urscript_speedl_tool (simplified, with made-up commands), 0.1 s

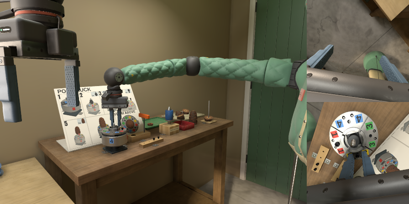R -172 240 914, 0 100 0, -100 0 4, 19. L -169 55 326, 0 100 0, 30 0 95, 110. Base. Camera 350, 0 16 99, 100 1 0

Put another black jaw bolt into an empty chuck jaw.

right: speedl(in_tool([-0.025, -0.131, -0.053, 0.01, -0.01, -0.22]), a=5)
right: rq_move(211)
left: speedl(in_tool([0.001, -0.004, 0.003, 0.00, 0.00, 0.00]), a=5)
left: rq_move(0)
set_base([0.000, 0.000, 0.00])
